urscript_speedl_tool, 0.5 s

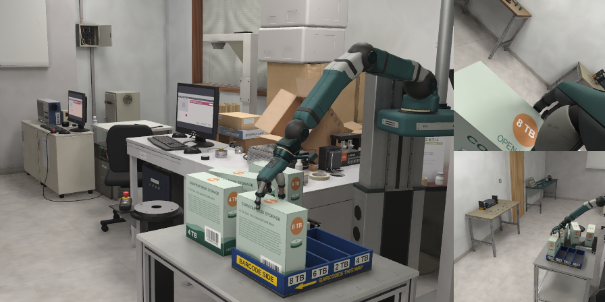R 135 455 1521, 1 100 -1, -83 0 -56, 49, tips 14 3 125, 14 90 125, 6 45 63. Base. Camera 696, 0 19 98, 100 -1 0

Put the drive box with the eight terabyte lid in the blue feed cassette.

speedl(in_tool([0.000, 0.000, 0.005, 0.00, 0.00, 0.00]), a=5)
rq_move(109)
set_thumb([-0.005, -0.092, 0.013])
set_index([-0.008, 0.095, 0.016])
set_middle([0.000, 0.000, 0.000])
set_base([0.000, 0.000, 0.000])
